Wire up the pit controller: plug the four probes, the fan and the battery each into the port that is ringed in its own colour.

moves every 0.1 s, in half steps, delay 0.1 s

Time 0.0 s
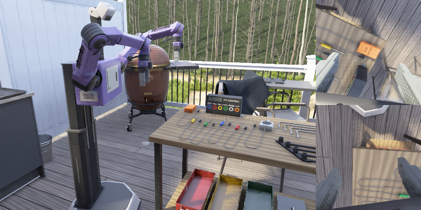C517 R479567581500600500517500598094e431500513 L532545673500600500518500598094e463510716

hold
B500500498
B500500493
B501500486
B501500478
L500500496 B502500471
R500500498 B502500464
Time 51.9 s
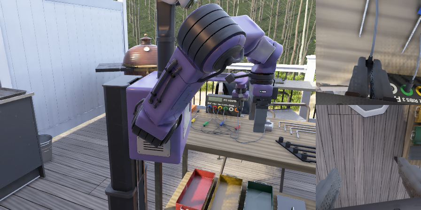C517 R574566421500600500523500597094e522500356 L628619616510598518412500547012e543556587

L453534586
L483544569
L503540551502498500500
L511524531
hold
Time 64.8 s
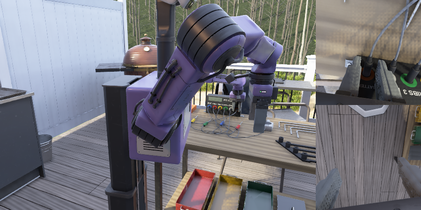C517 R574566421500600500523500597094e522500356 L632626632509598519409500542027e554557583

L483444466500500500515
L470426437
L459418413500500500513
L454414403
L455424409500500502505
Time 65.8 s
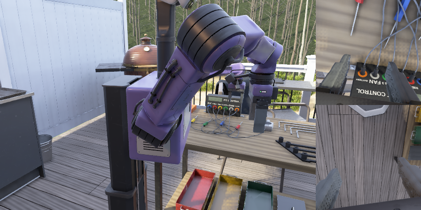C517 R574566421500600500523500597094e522500356 L621603610509598520409500543060e533556588

hold
hold
hold
hold
hold
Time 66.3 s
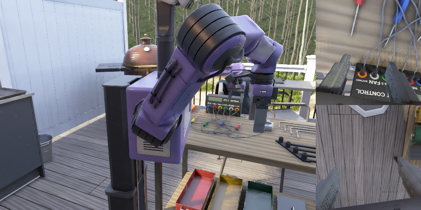C517 R574566421500600500523500597094e522500356 L621603610508598519409499542060e533556588

hold
hold
hold
hold
hold
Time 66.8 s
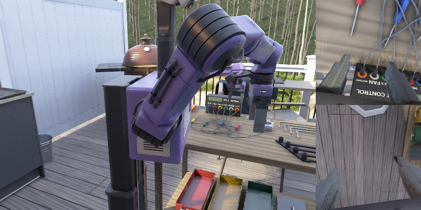C517 R574566421500600500523500597094e522500356 L621603610508598519409499542060e533556588

done
